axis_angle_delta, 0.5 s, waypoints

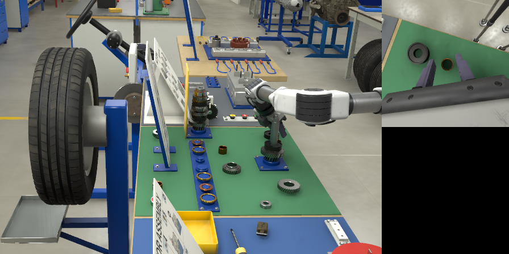R 560 -326 61, -49 -30 -82, -52 85 0, 43. Base. Camera 1024 1284 748, -8 -92 -38, -100 7 4

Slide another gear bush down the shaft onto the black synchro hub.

position: 0.1 0.0 -3.8
